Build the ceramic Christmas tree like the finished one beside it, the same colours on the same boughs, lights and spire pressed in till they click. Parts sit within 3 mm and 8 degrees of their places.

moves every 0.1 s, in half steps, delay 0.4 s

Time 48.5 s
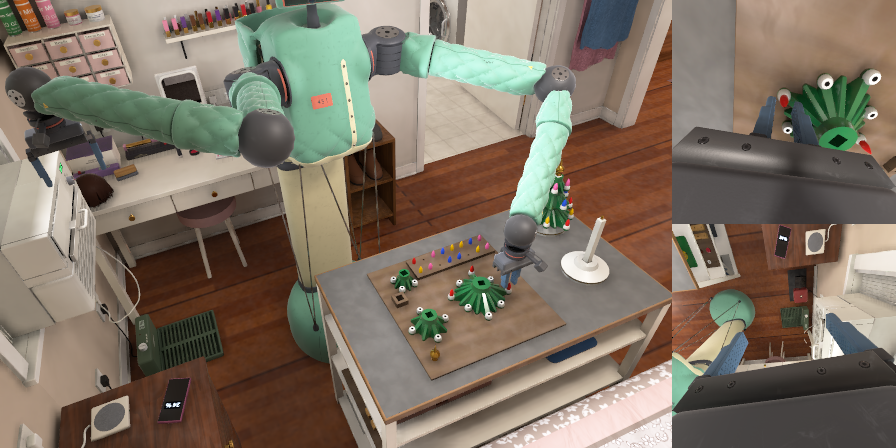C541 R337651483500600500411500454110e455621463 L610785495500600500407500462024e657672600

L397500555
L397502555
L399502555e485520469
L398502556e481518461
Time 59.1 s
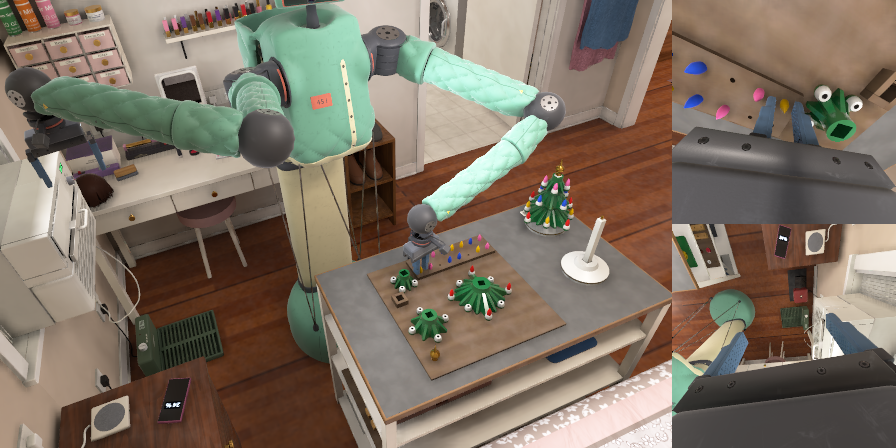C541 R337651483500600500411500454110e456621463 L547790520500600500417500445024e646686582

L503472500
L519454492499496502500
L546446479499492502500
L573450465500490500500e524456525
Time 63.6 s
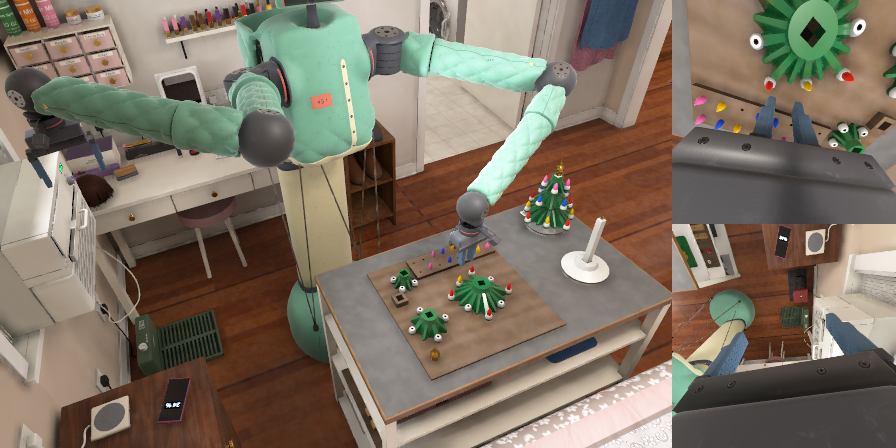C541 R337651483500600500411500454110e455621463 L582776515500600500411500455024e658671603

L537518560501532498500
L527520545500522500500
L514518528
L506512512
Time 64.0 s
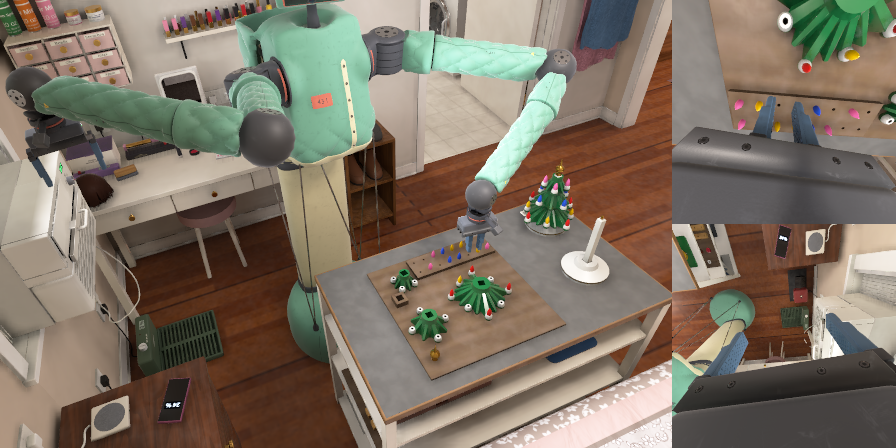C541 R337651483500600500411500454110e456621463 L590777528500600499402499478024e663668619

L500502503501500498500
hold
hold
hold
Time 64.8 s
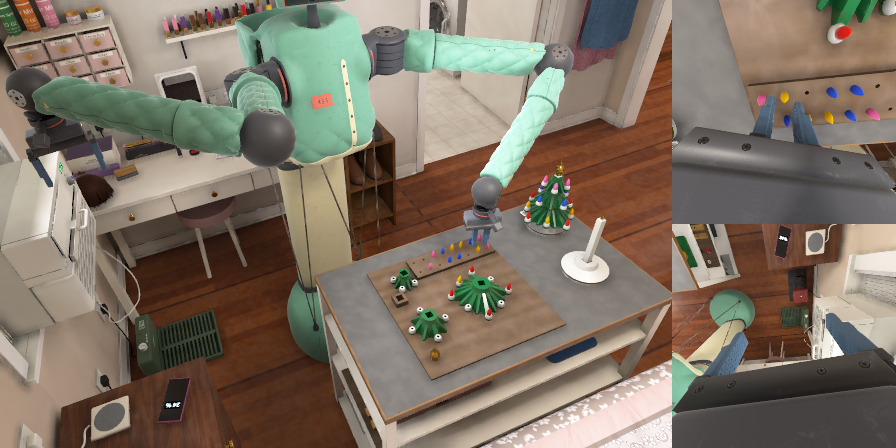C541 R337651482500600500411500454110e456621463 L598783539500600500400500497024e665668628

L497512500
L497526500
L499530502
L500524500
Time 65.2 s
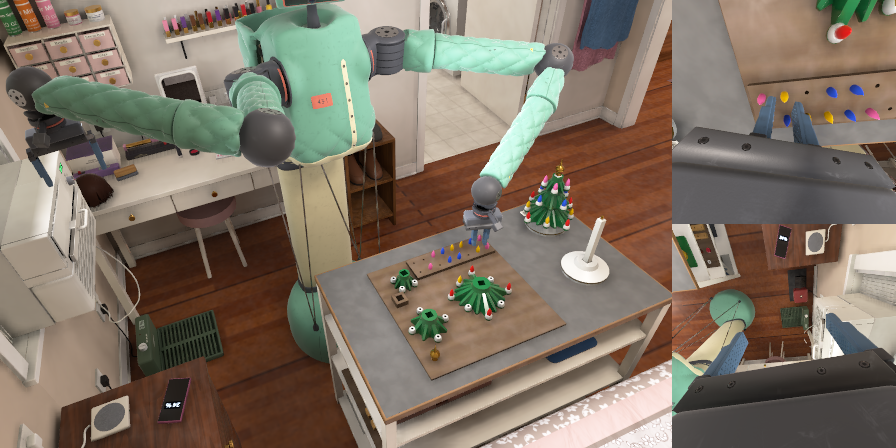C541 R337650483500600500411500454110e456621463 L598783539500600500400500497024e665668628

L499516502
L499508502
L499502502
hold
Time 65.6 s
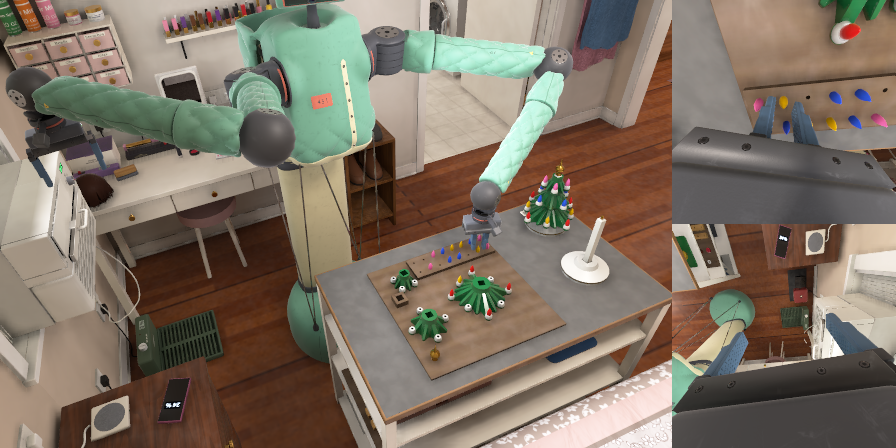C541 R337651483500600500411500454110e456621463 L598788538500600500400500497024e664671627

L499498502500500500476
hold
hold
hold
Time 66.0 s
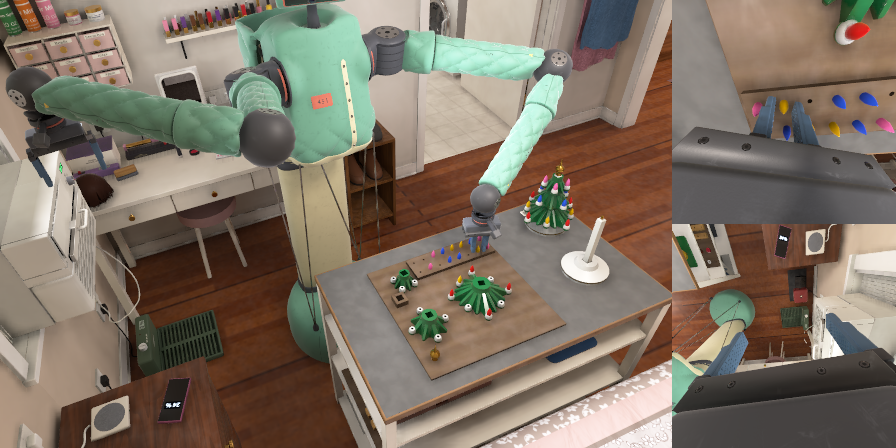C541 R337651483500600500411500454110e456621463 L598790538500600500400500497024e664672626

L499494502e498496486
L499480502e500488490
L498466499500502500500
L500454490500512500500
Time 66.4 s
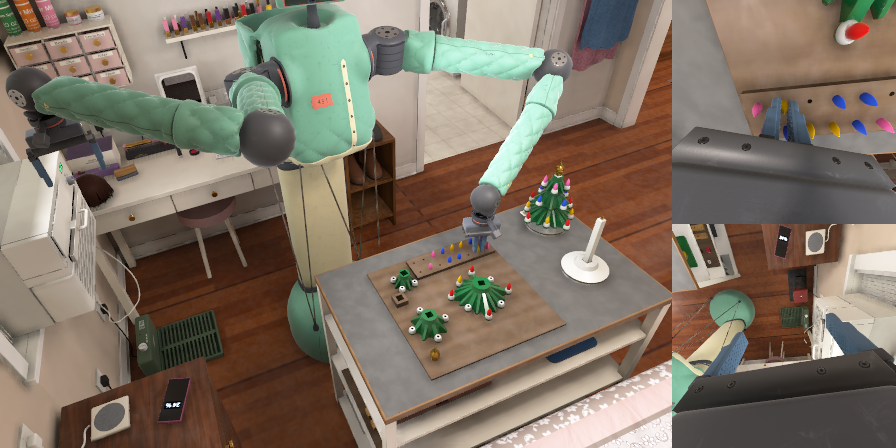C541 R337651483500600500411500454110e456621463 L598790538500600500400500497011e664672626

L501448476500524500500
L502454457500532500500
L503468445500536500500
L505482436500536500500e489484437
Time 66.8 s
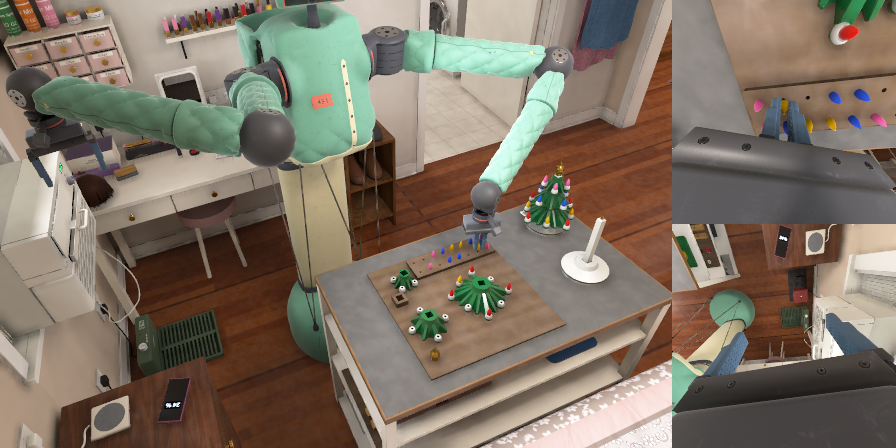C541 R337651483500600500411500454110e456621463 L598786538500600500400500498011e664670627

L504492438500534500500
L503498435500534500500
L503502435498536499500
L504504438498534499500
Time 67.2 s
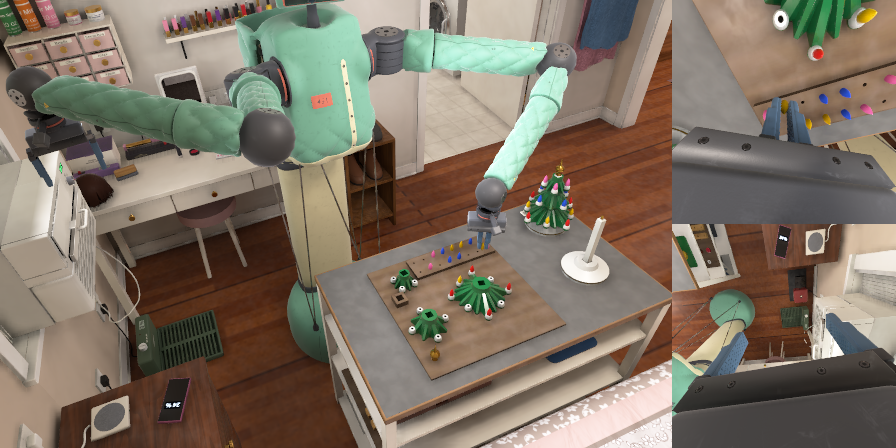C541 R337651483500600500411500454110e456621463 L598778529499600500402500522011e664665622

L503506442498530499500
L503506455500520500500e482504447
L503504470
L501500486
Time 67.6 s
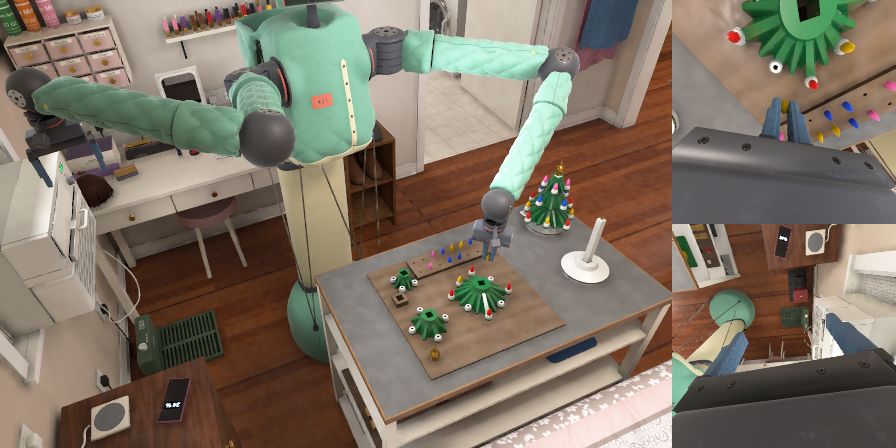C541 R337651482500600500411500454110e456621463 L599778515500600500411500545011e661664610

hold
hold
hold
hold
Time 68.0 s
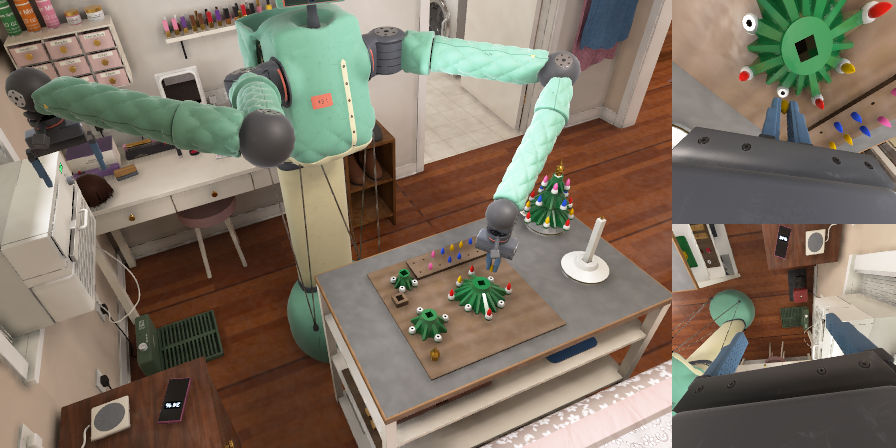C541 R337651482500600500411500454110e456621463 L600780506500600500417500555011e659664602

hold
L500498503
hold
L500498503
hold
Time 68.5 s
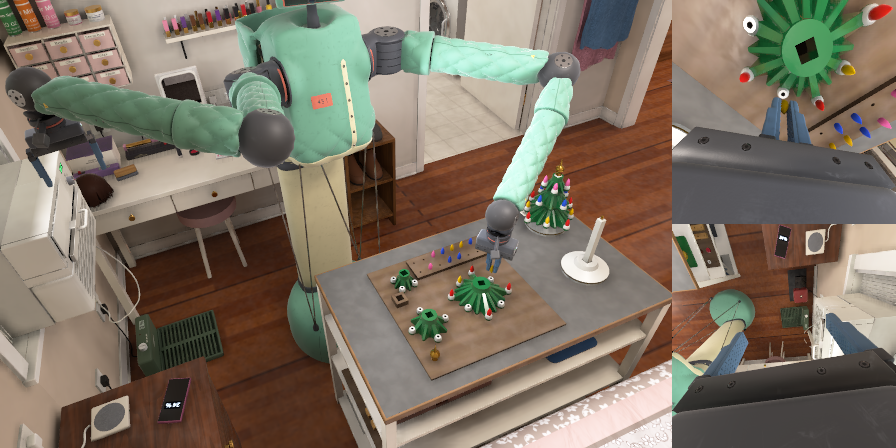C541 R337651483500600500411500454110e455621463 L600780506500600500416500555011e658664601

hold
L500508503
L502518504
L502526504
L502522501
L499520502
L499516502
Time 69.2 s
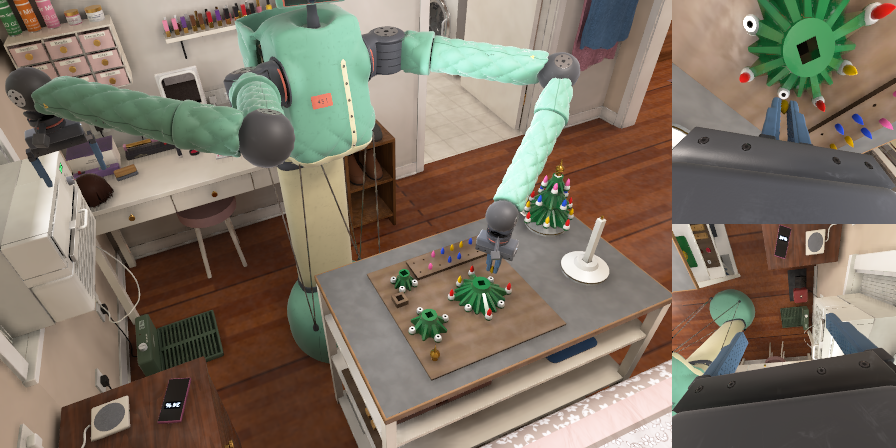C541 R337651483500600500411500454110e455621463 L600781506500600500416500555011e658665601

L499510502
hold
hold
hold
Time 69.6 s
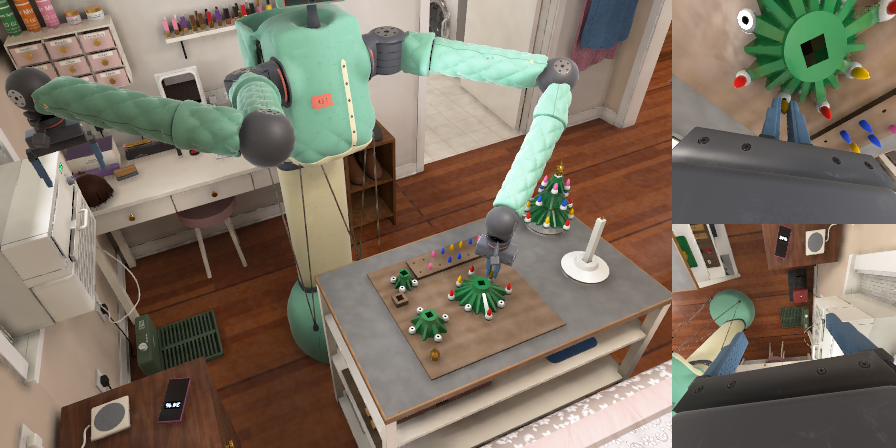C541 R337651483500600500411500454110e455621463 L601786506500600500416500555011e658668601

L500518503
L500532503e490520480
L500530503e490518480
L500522503
L502510504
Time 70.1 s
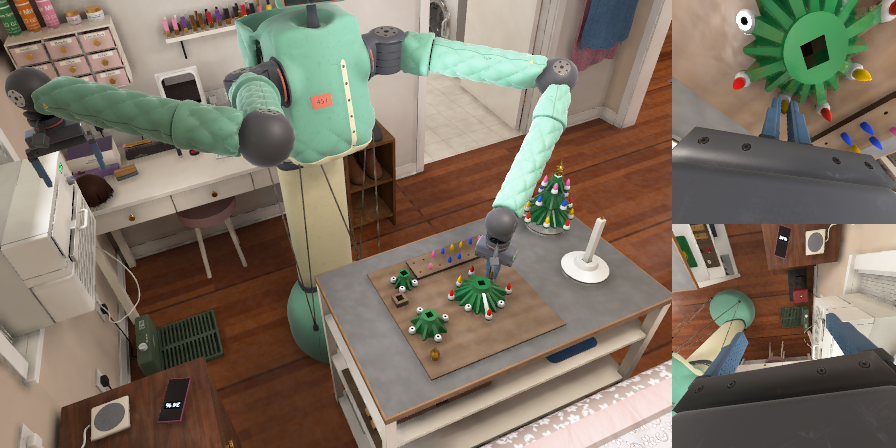C541 R337651483500600500411500454110e456621463 L600787506500600500416500555011e658668600

L502500504500500500513
L502498504
L500496503500500500500
L499496504
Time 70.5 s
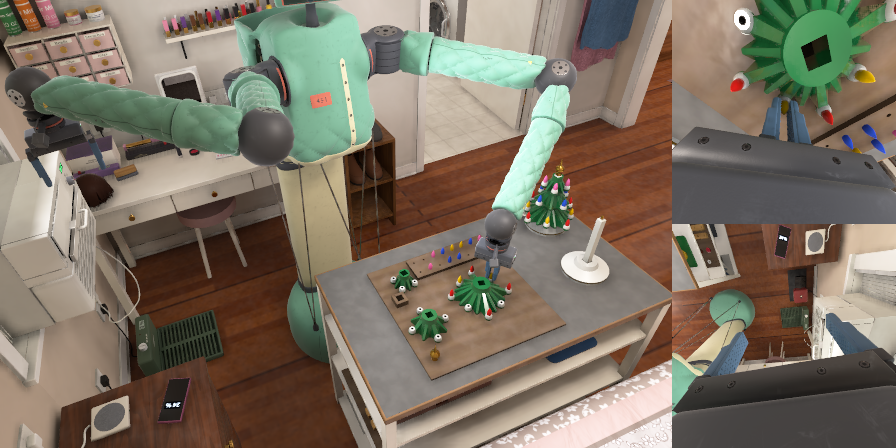C541 R336651483500600500411500454110e456621463 L600788506500600500416500555011e657669599

L496490505
L498472506
L497450508
L482438531e508470513
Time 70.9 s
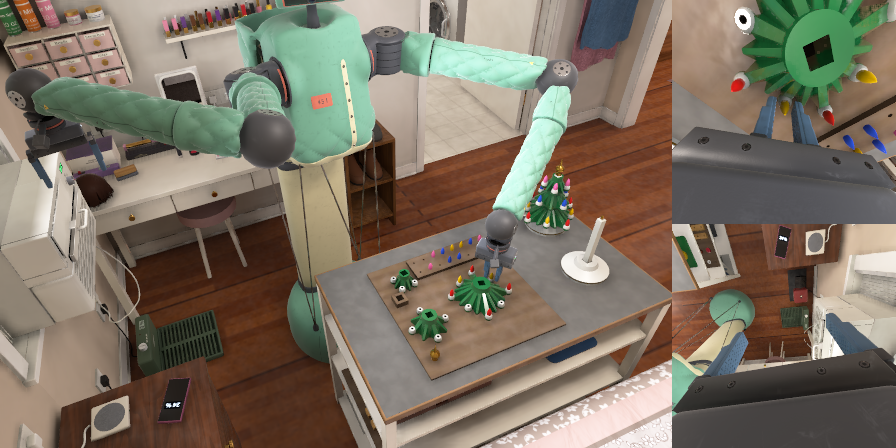C541 R337651482500600500411500454110e456621463 L601789506500600500416500555024e657669600

L463444560
L449464582
L441488593
L436508599e507514525
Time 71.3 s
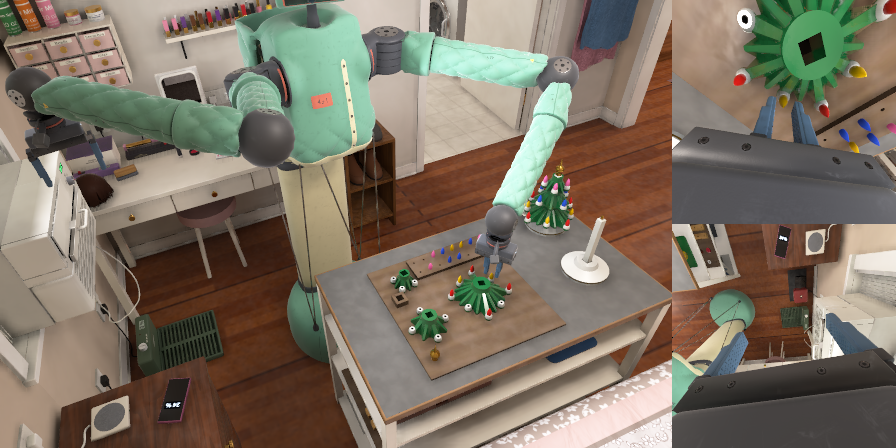C541 R337651483500600500411500454110e455621463 L600783507500600500416500555024e658667602

L438516596e502518517
L444520588e500522513
L453522577e502524514
L467520551e501520506
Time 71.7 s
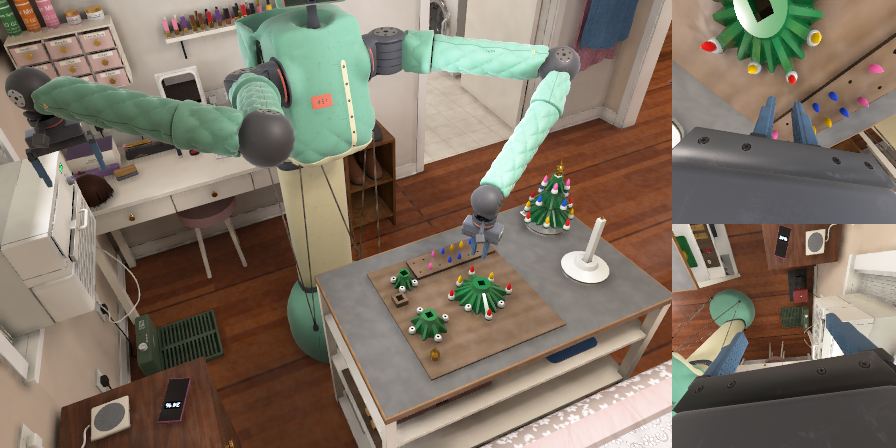C541 R337651483500600500411500454110e455621463 L592776519500600500416500555024e661663610

L480518530e498516496
L492512514e496510489
hold
hold
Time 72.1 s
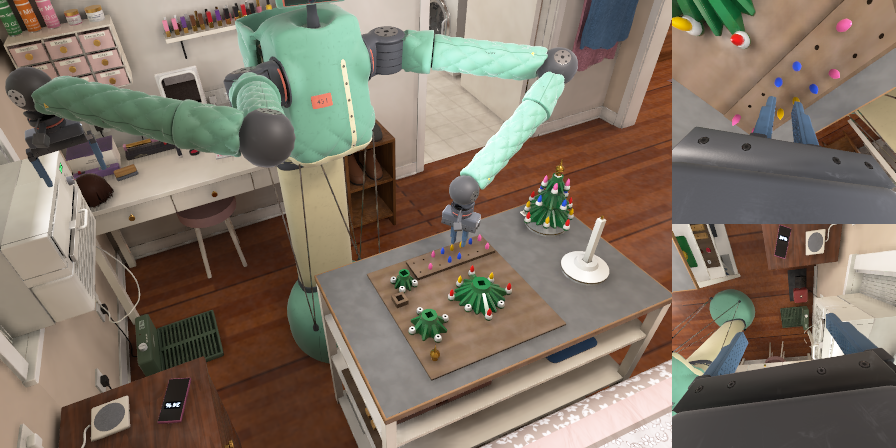C541 R337651483500600500411500454110e456621463 L579780539500600500417500555024e662667615

L499496502
hold
hold
L500512500
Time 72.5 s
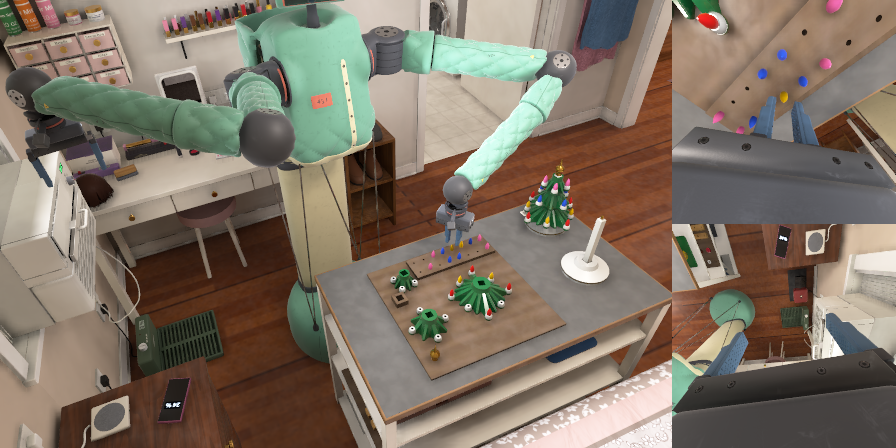C541 R337651483500600500411500454110e456621463 L577783543500600500416500555024e662669615

L500524500
L500530503
L500526503
L499516502
L499508502
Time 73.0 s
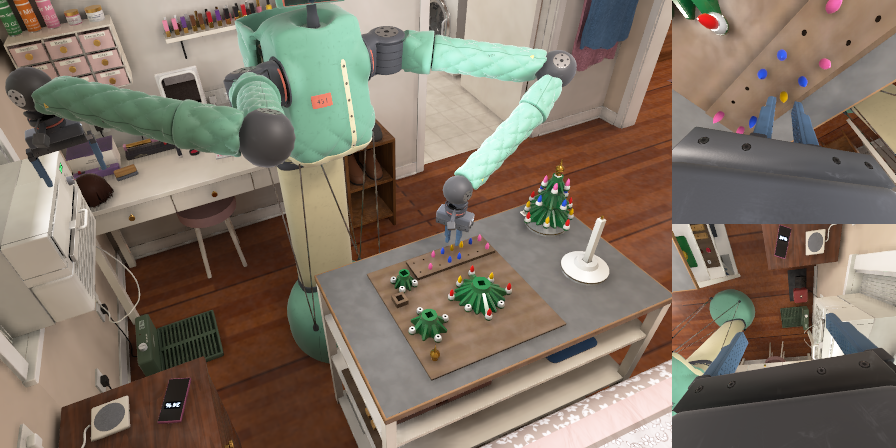C541 R337651483500600500411500454110e456621463 L577783543500600500416500555024e662669615

hold
hold
L499498502500500500476
hold
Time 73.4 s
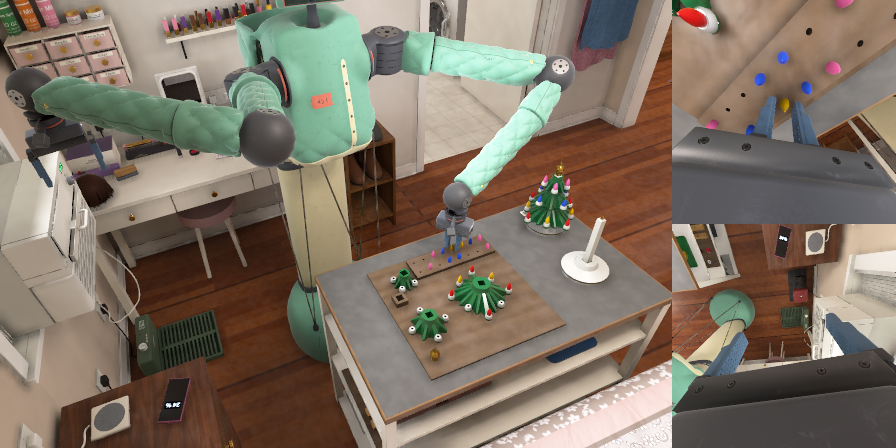C541 R337651483500600500411500454110e456621463 L577789543500600500416500555024e661672614

hold
hold
L499496502
L499480502
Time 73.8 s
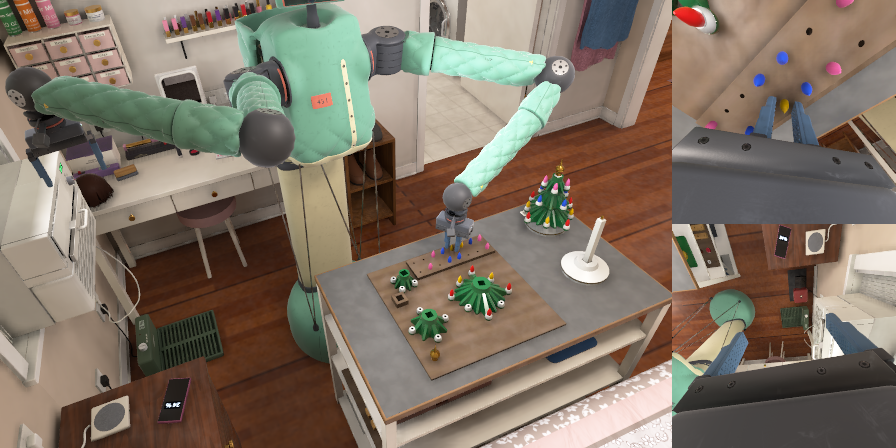C541 R337651483500600500411500454110e456621463 L577790543500600500416500555017e661673614

L498458499
L499432482e503464492
L500418460e497454473
L501430428e491460451
L499456404500500500500e479480427
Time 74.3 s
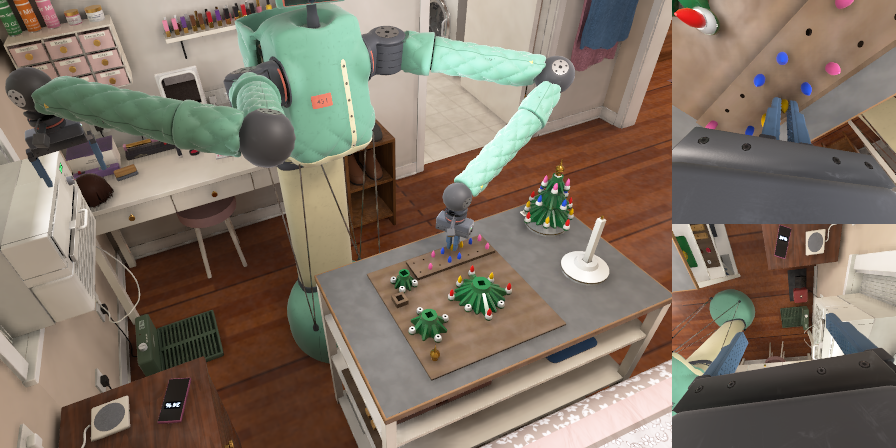C541 R337651483500600500411500454110e456621463 L577788543500600500416500555010e661672614

L501478388e472494414
L500492383e466500408
L500498383e464508411
L499498387e462508414
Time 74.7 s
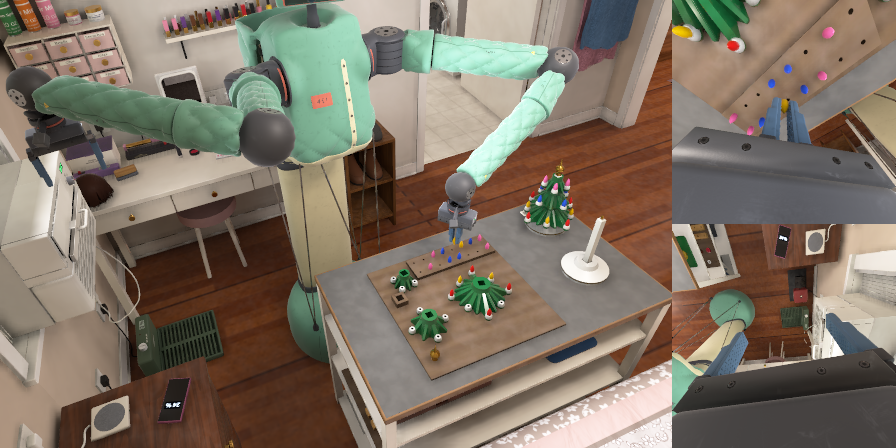C541 R337651483500600500411500454110e456621463 L577775534500600500416500555010e661664610

L501500388e459514417
L501504388e455518417
L500516400e456524425
L501524418e457528433
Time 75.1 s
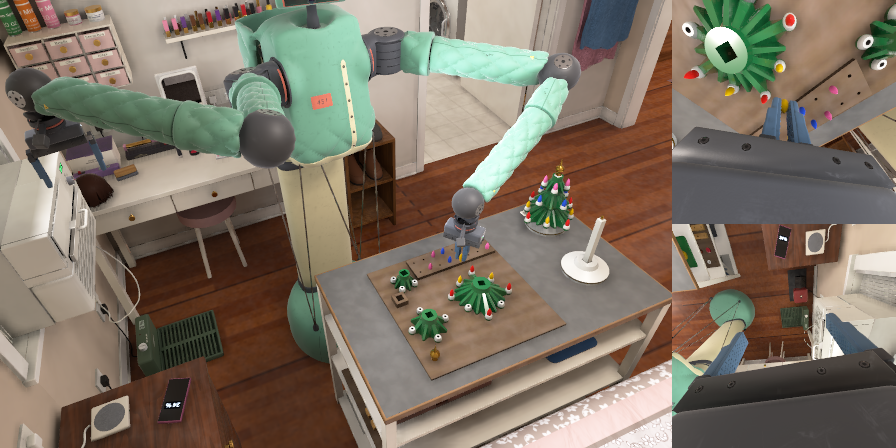C541 R337651482500600500411500454110e456621463 L577772510500600501416499555010e655663594

L503530450e469526455
L502526477
L501516496
hold
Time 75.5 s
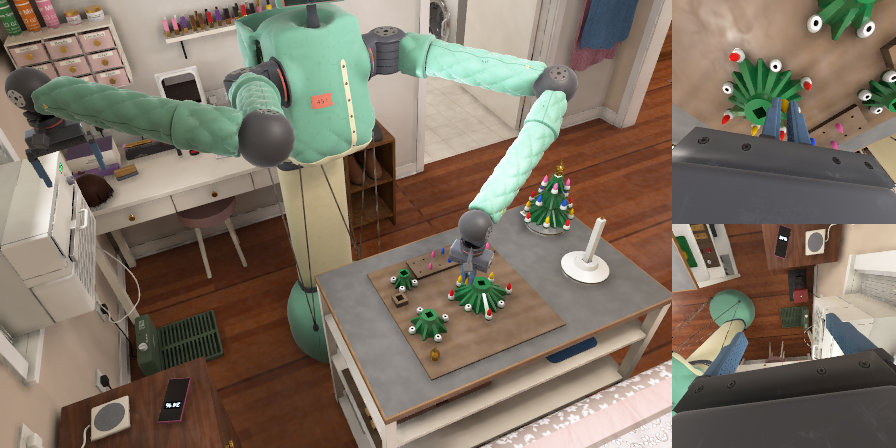C541 R337651482500600500411500454110e455621463 L577774487500600501416499555010e647665578

L500498503
hold
L500500503
L500510503
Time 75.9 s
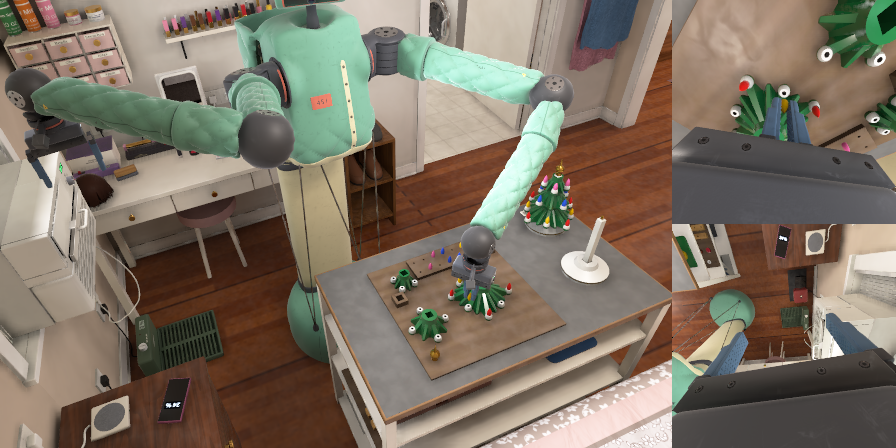C541 R337651482500600500411500454110e456621463 L577779480500600500416500555010e644668573

L502520504
L502526504
L502522501
L500520503
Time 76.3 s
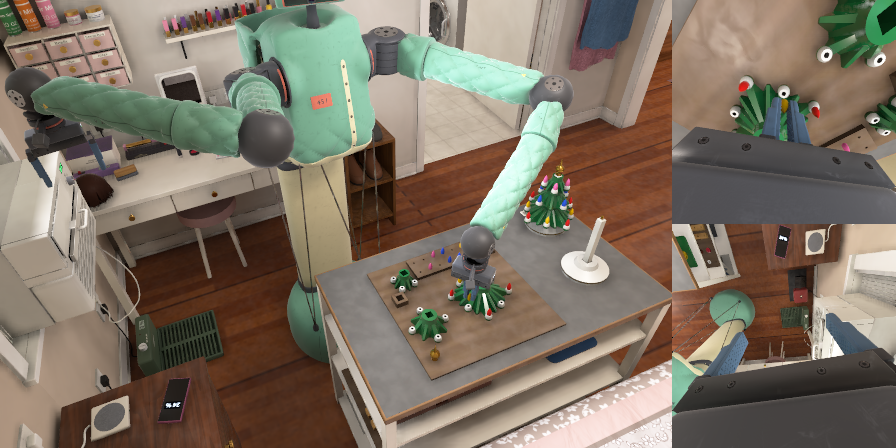C541 R337651483500600500411500454110e455621463 L577780480500600500416500555010e644668573

L500516503
L500510503
hold
hold
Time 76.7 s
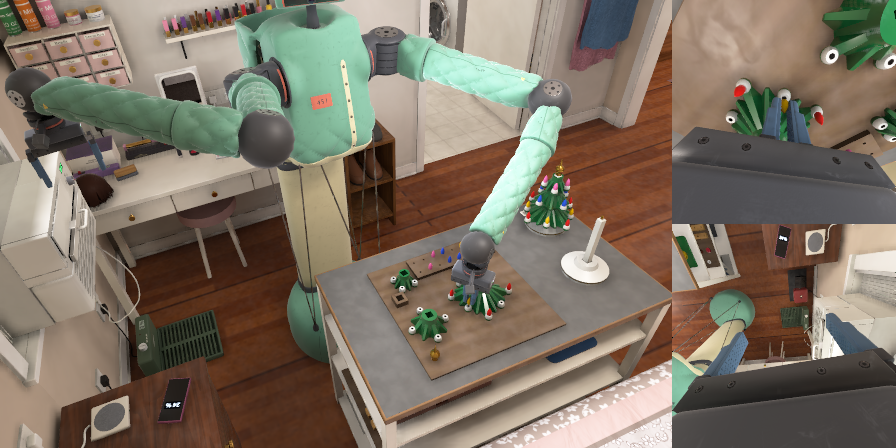C541 R337651482500600500411500454110e455621463 L577785480500600500416500555010e643671572

hold
L500520503
L500534503
L500530503
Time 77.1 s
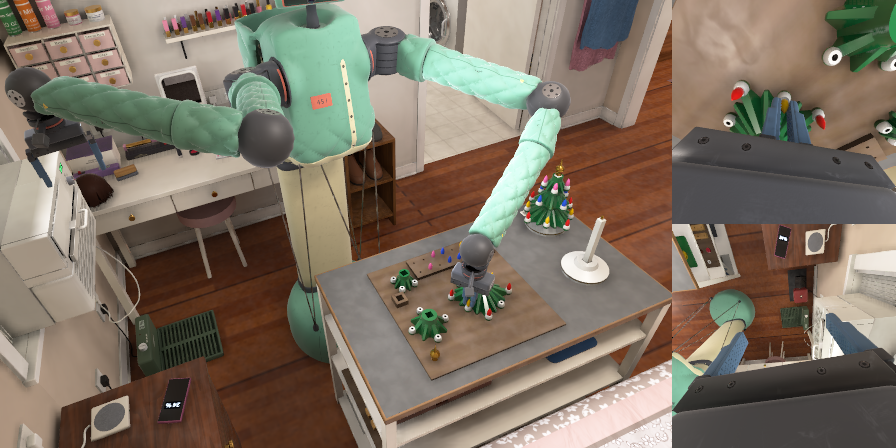C541 R337651483500600500411500454110e456621463 L577786480500600500417500555010e642673572

L502522504
L502512504e491506488
L502500504500500500513e494498491
L500498503e495504494
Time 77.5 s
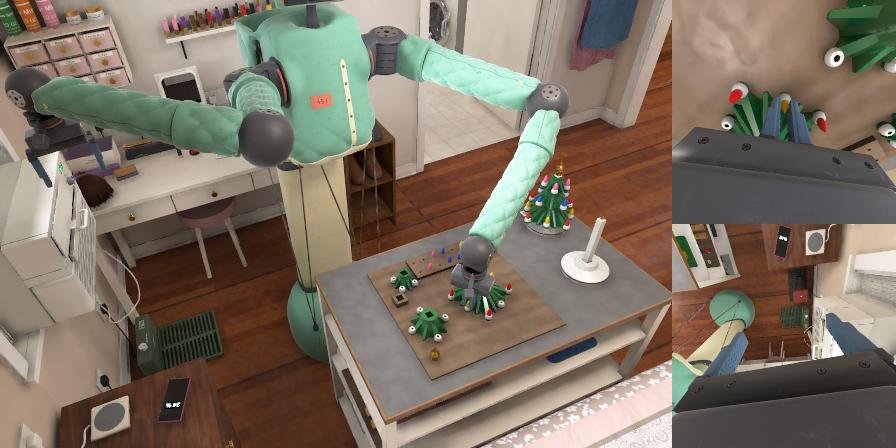C541 R337651483500600500411500454110e456621463 L577788480500600500416500555011e642674572

Le495512496
hold
L501490506
L501470506
